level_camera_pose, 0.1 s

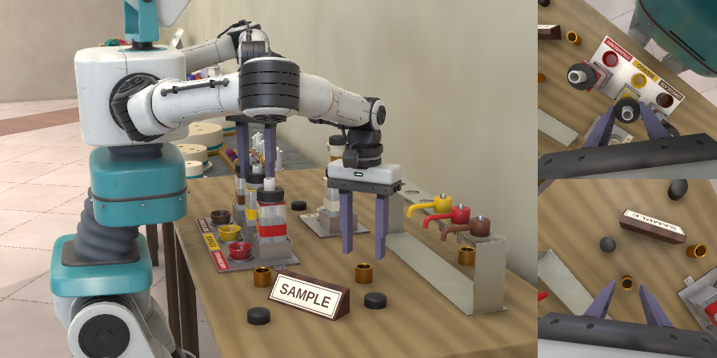R 166 480 1289, 0 100 0, -85 0 53, 56. L -36 392 1544, 0 100 0, -85 0 53, 54. Base. Camera 1364, -1 25 97, 100 3 0
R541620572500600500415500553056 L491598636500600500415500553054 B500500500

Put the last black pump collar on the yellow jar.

R542620572 L491598636500600500431500572044
